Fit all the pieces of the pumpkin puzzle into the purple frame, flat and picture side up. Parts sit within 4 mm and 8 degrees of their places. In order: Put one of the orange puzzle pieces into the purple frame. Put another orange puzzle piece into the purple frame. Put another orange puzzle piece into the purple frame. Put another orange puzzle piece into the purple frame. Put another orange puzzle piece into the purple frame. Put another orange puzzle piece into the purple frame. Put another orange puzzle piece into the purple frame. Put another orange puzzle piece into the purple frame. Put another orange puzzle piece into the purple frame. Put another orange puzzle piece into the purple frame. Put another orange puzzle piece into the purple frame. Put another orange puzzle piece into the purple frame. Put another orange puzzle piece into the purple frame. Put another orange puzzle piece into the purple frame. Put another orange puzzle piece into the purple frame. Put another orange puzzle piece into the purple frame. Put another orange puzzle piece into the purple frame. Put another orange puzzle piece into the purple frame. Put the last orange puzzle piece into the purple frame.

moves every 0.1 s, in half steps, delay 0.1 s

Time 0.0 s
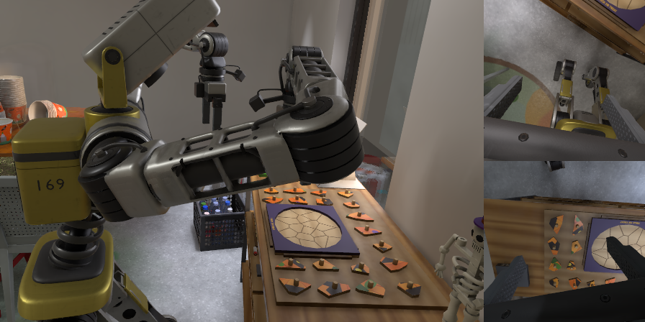C520 R529567418500600500469500595110e524528348 L482563484500600500531500405110e424502527

hold
B500500502
B500500508
B500500517
B500500527
R500500502 B500500535
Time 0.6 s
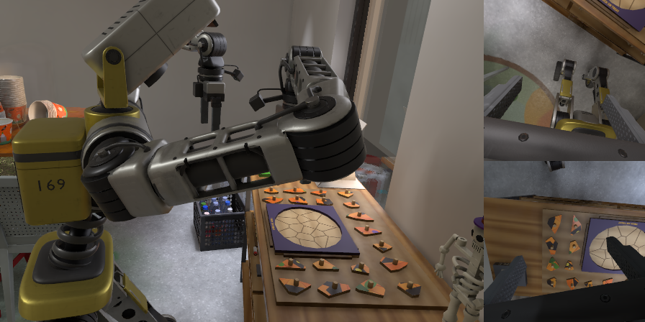C520 R529567419500600500467500594110e526528350 L481563484500600500533500406110e422502527

B500500542
B500500550
L498500502 B500500557
B500500563
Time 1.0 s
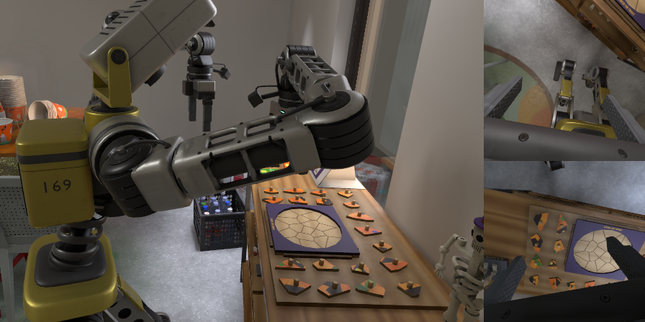C520 R528567433500600500455500589110e533528363 L472563491500600500545500411110e408502525

B500500568
R500500502 B500500573
B500500577
B500500580
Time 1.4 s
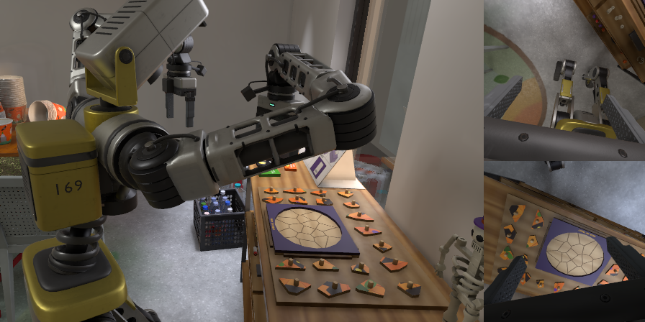C520 R523567453500600500438500579110e542528385 L456563498500600500562500422110e387502519

B500500582
B500500583
B500500583
B500500582
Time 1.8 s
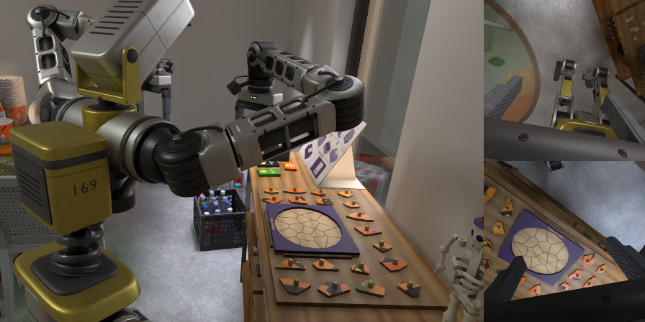C520 R512567475500600500421500561110e547528414 L435563502500600500579500439110e363502506

B500500581
B500500578
B500500575
B500500570
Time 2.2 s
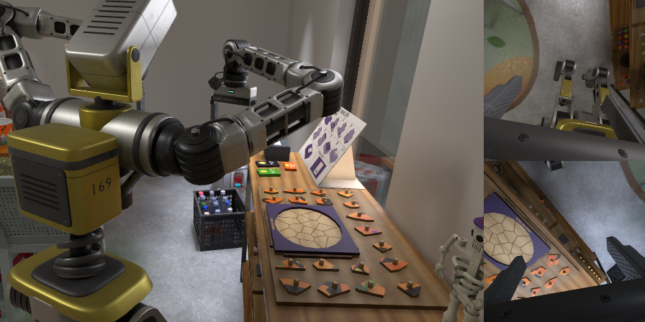C520 R495567493500600500408500540110e544528442 L414563501500600500592500460110e344502487

B500500565
B500500559
B500500553
B500500545
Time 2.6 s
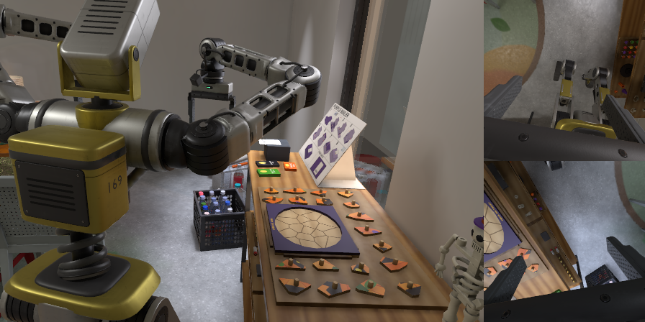C520 R479567505500600500402500521110e537528465 L398563497500600500598500479110e332502469

R502500498 B500500538
L502500500 B500500530
B500500521
B500500512
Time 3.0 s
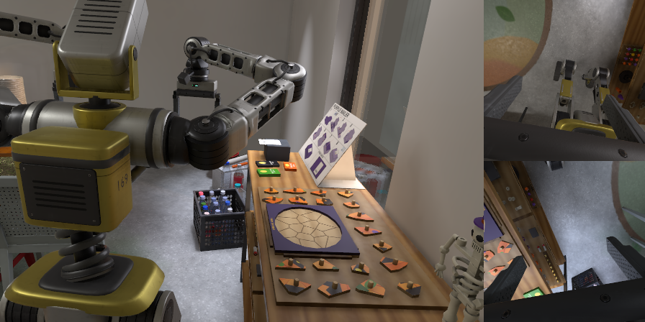C520 R468567510500600500400500510110e531528477 L389563493500600500600500491110e326502457

R502500500 L502500500 B501500505
B507500500
B516500499
B527500499
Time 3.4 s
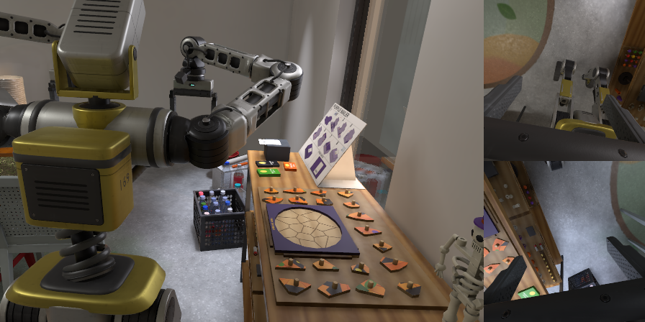C520 R467566511500600500400500507110e529528480 L388563493500600500600500493110e326502456

B537500500
B546500500
B553500500
B559500499
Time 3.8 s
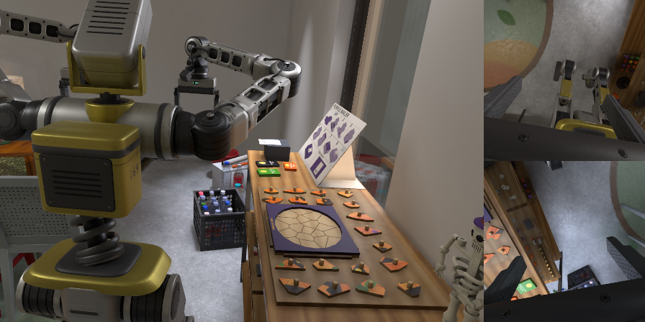C520 R468566526500600500400500508110e531528495 L389563508500600500600500493110e327502471

B563500499
B566500499
B568500500
B568500500
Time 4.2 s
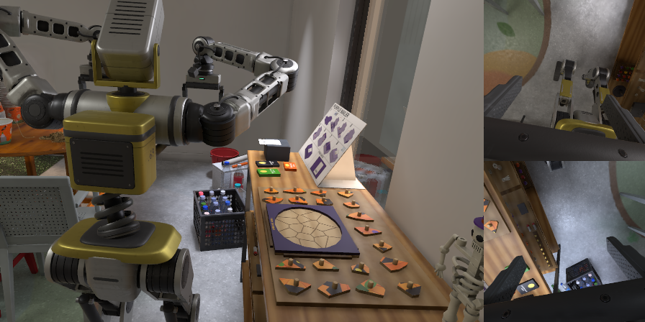C520 R470567553500600500400500508110e533528521 L391563535500600500600500492110e329502498

B567500499
B563500499
B558500499
B552500499
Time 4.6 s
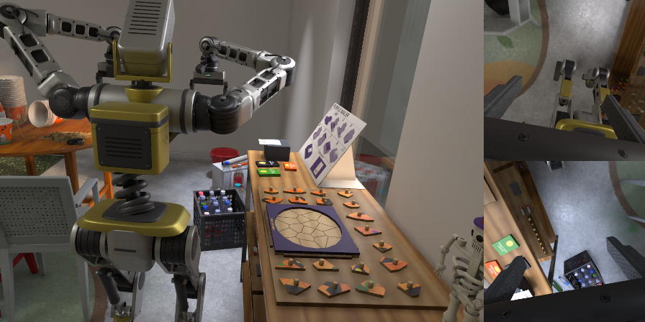C520 R472567579500600500400500508110e535528550 L393563560500600500600500492110e331502527

B545500499
B537500500
B527500500
B516500500
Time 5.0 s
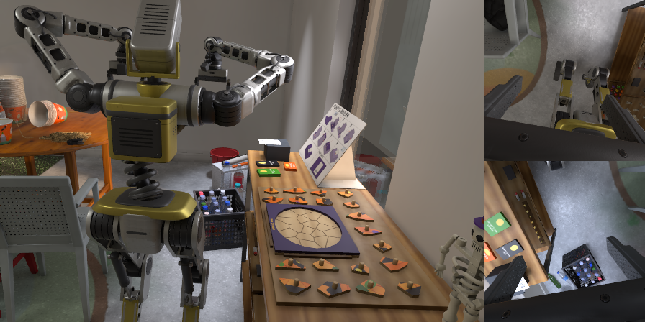C520 R474567602500600500400500508110e537528570 L395563584500600500600500492110e333502547

B506500499
B501500494
B500500485
B500500474
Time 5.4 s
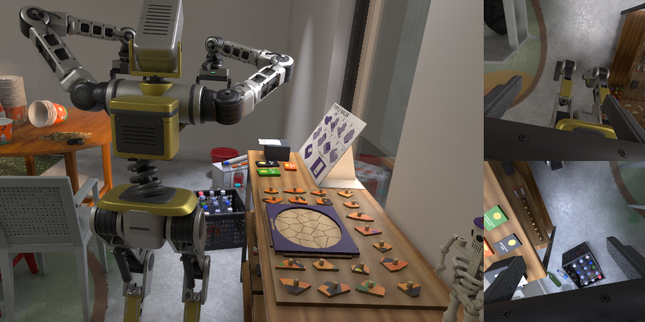C520 R475567606500600500400500509110e537528573 L396563588500600500600500491110e334502552

R502500500 L502500502 B500500463
B500500453
B500500444
B501500436
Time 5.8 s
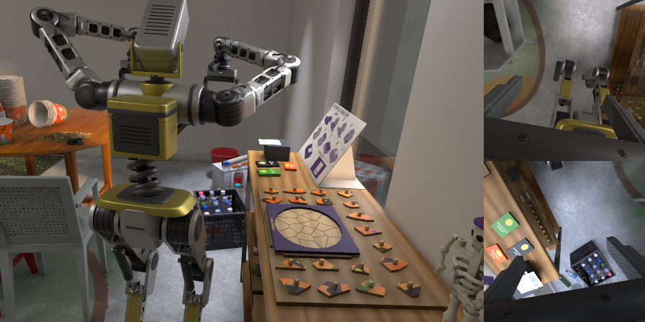C520 R485567601500600500402500519110e543528562 L404563592500600500598500481110e338502563

B501500430
R502500500 L502500500 B500500425
B500500422
R500500498 B500500421
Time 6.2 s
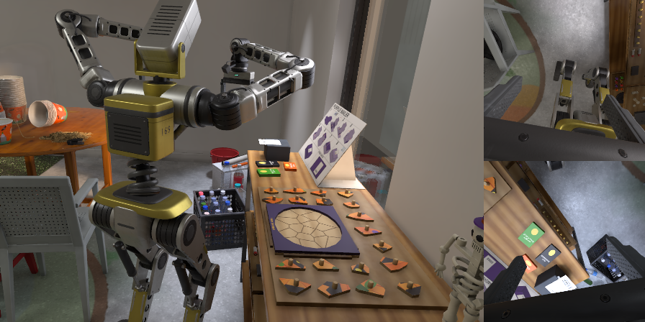C520 R502567589500600500408500539110e551528539 L421563597500600500592500461110e351502582

B500500421
B500500422
B500500425
B500500430
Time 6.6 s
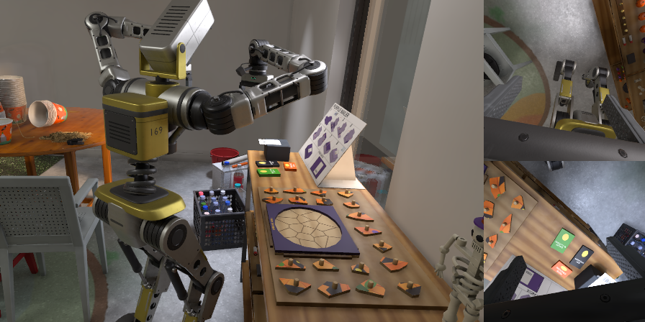C520 R516567574500600500418500557110e554528511 L439563598500600500582500443110e370502600

B500500437
B500500444
B500500453
B500500462
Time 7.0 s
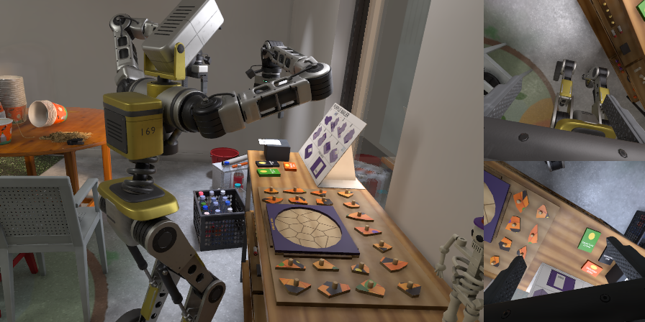C520 R528567554500600500433500574110e552528488 L458563595500600500568500426110e388502611

L498500502 B500500473
R500500502 B500500484
hold
hold
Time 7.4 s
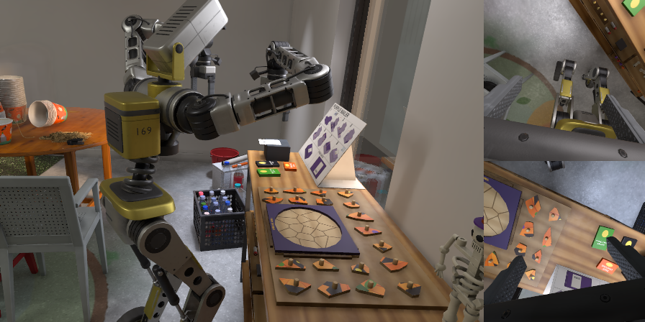C520 R531567546500600500439500579110e549528478 L465563593500600500561500421110e396502615

R503508480500506500500 B500500500
R509516455500516500500
R517526426500526500500
R520534406500534500500
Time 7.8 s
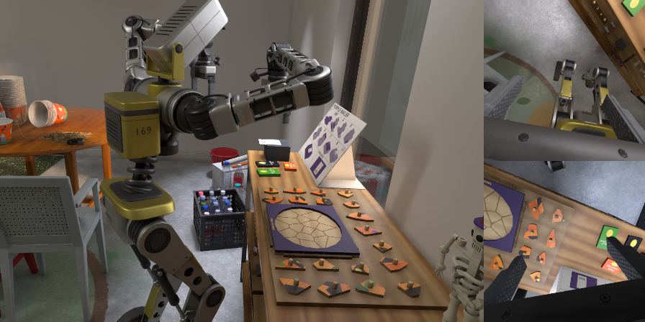C520 R531568543500600500442500581110e549529473 L465563593500600500561500421110e396502615

R521538394500536500500
R522538392498536500500
R521538394498538500500e465536390
R521538394500538500500
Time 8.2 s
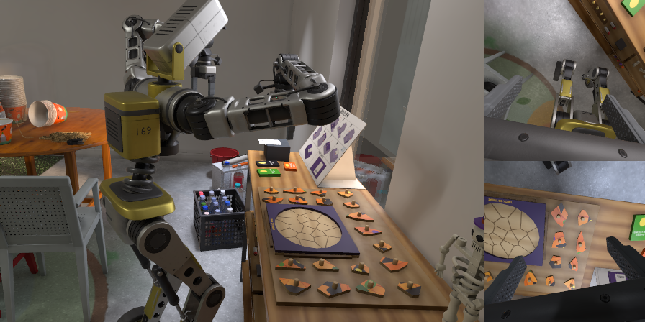C520 R536575523500600501464499593110e547537451 L465563593500600500561500421110e396502615

R519536394500536500500
R522538392498538502500
R521538394498538502500
R521536398500536500500
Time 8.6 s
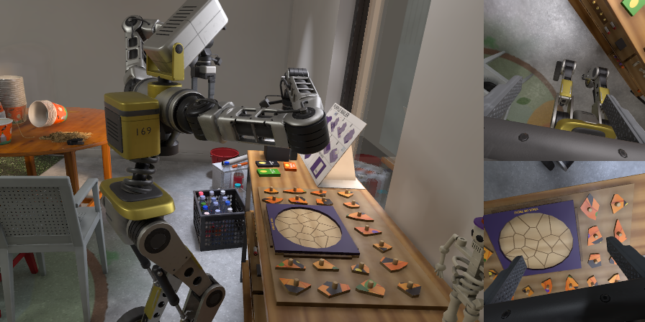C520 R541584497500600500495500600110e535548428 L465563593500600500561500420110e396502615

R516528417500528500500
R510520443498520500500
R506510473
hold
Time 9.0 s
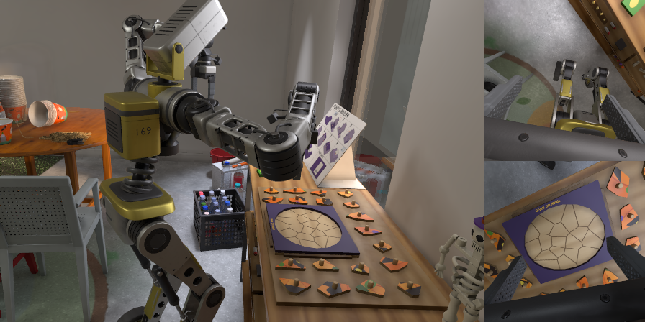C520 R544591479500600501516500599110e521557414 L465563593500600500561500421110e396502615

hold
R500500500
R501502496500504500460
R499510480500520500460
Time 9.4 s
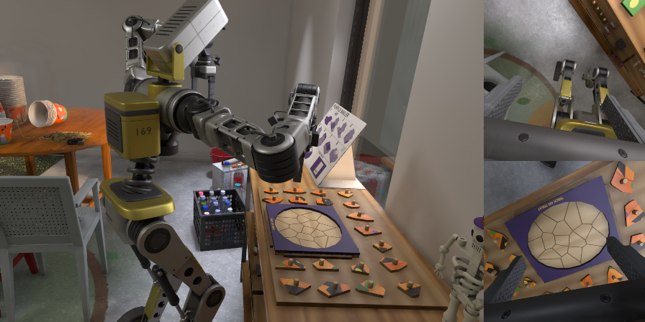C520 R544591478500600500517500598106e520557414 L465563593500600500561500421110e396502615

R498520459500540500460
R494534430500566500460
R491546408500590500500e393512454
R489552395500600500500e375488456
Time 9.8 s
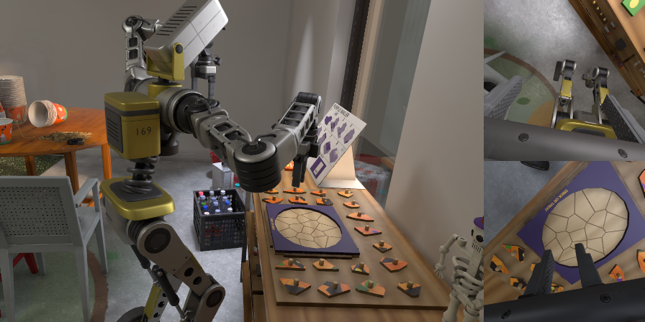C520 R544597467500600500552500585030e511560409 L465563593500600500561500420110e396502615

R491550394500600500500e381486469
R493548396500600498500e397498485
R491550396498600500500e410508493
R491552396498600500500e423508499
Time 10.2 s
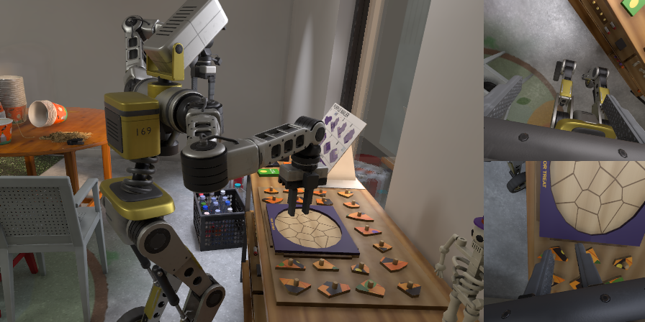C520 R542607444500600500597500526030e486559402 L465563593500600500561500420110e396502615

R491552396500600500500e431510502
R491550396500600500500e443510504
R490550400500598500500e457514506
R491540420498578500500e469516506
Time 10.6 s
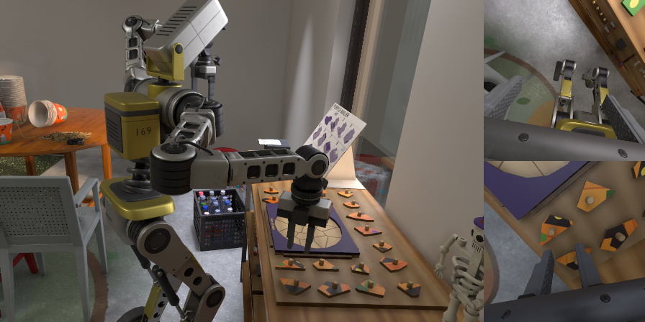C520 R539619422500600500588500453030e471561402 L465563593500600500561500421110e396502615

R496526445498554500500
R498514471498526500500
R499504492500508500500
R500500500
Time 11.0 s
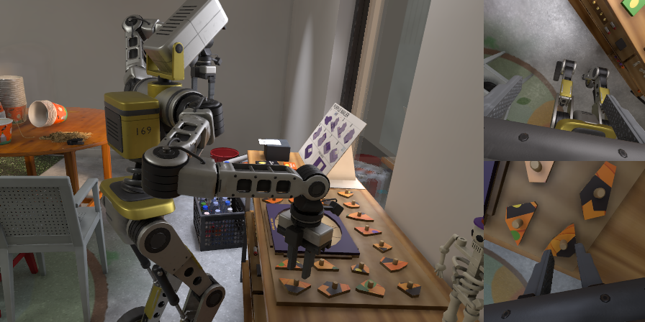C520 R538624412500600500567500426030e467564403 L465563593500600500561500421110e396502615

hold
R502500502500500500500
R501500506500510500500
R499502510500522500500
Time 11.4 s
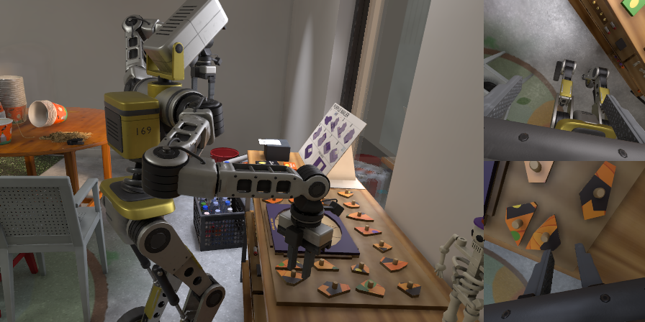C520 R538624412500600500566500425030e467564403 L465563593500600500561500421110e396502615

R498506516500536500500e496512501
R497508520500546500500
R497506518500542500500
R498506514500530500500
